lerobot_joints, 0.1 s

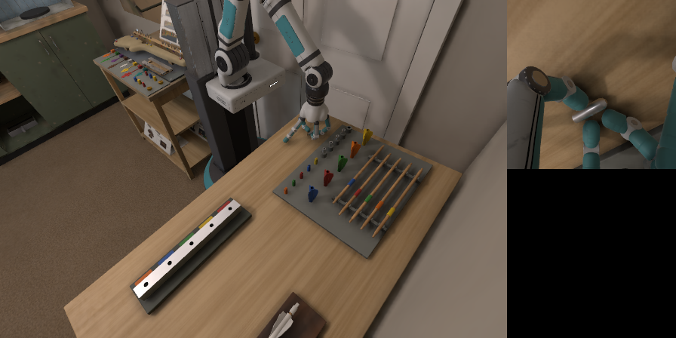R joints -7 15 123 -3 43 10, 484 43 3, 0 -4 -100, 100 -1 0, 22, tips 0 -19 133, 113 -37 129, 11 15 133, -11 15 133, -109 -35 132. Torso joints 530. Base. Camera 977 -563 718, -55 34 -76, 63 77 -11
{"j1.pos": -6.9, "j2.pos": 14.7, "j3.pos": 123.2, "j4.pos": -3.1, "j5.pos": 42.6, "j6.pos": 9.7, "grip.pos": 14, "thumb_x.pos": 0.0, "thumb_y.pos": -18.9, "thumb_z.pos": 132.7, "index_x.pos": 113.0, "index_y.pos": -36.8, "index_z.pos": 128.9, "middle_x.pos": 11.2, "middle_y.pos": 15.2, "middle_z.pos": 132.8, "ring_x.pos": -11.4, "ring_y.pos": 15.5, "ring_z.pos": 132.6, "little_x.pos": -109.3, "little_y.pos": -35.5, "little_z.pos": 132.5, "t1.pos": 530.3, "forward.pos": 0.0, "left.pos": 0.0, "turn_left.pos": 0.0}

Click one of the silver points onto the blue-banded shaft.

{"j1.pos": -6.9, "j2.pos": 15.1, "j3.pos": 123.3, "j4.pos": -3.0, "j5.pos": 42.0, "j6.pos": 9.5, "grip.pos": 14, "thumb_x.pos": 0.0, "thumb_y.pos": -19.1, "thumb_z.pos": 132.9, "index_x.pos": 113.1, "index_y.pos": -37.0, "index_z.pos": 129.3, "middle_x.pos": 11.2, "middle_y.pos": 15.1, "middle_z.pos": 133.0, "ring_x.pos": -11.3, "ring_y.pos": 15.4, "ring_z.pos": 132.2, "little_x.pos": -113.2, "little_y.pos": -37.1, "little_z.pos": 128.7, "t1.pos": 530.3, "forward.pos": -0.1, "left.pos": 0.1, "turn_left.pos": 0.0}
